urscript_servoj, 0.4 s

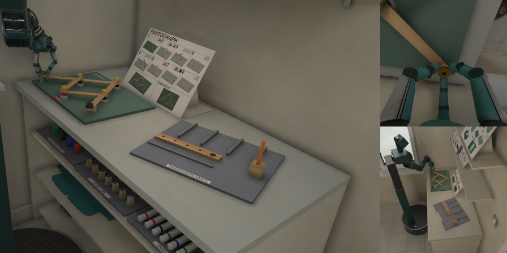R joints -48 39 61 -40 -97 -97, 471 330 842, 0 0 -100, -75 66 0, 24, tips 0 -19 153, 18 10 153, -19 11 153. Torso joints 671. Base. Camera -629 -916 1393, 82 38 -43, 47 -88 12
servoj([-0.8406, 0.6822, 1.0605, -0.7064, -1.6954, -1.6941])
rq_move(213)
set_thumb([0.000, -0.019, 0.153])
set_index([0.018, 0.010, 0.153])
set_middle([-0.019, 0.011, 0.153])
set_torso([0.671])
set_base([0.000, 0.000, 0.0000])

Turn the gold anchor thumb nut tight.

servoj([-0.7916, 0.5100, 1.3790, -0.4519, -1.3542, -2.4365])
rq_move(203)
set_thumb([0.000, -0.022, 0.152])
set_index([0.019, 0.011, 0.152])
set_middle([-0.021, 0.012, 0.153])
